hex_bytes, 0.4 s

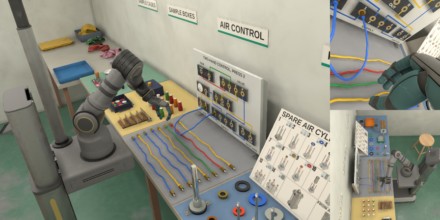R -96 750 1312, 5 100 -6, 93 -6 -36, 22, tips 13 22 104, 18 57 105, 4 56 106. Base. Camera 881, -6 48 88, 99 12 0

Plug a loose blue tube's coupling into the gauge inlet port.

88A6F184B886828D52BA5800800800800800800800800800800800800
